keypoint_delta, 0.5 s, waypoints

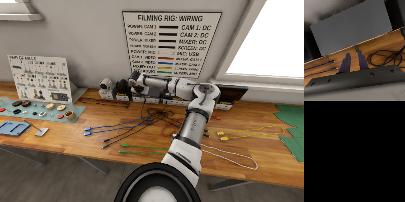R -69 518 572, 10 94 34, 97 -1 -25, 23. Base. Camera 1460, 0 70 72, 100 0 0

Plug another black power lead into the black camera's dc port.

R415497507561498493530499446 B500500500
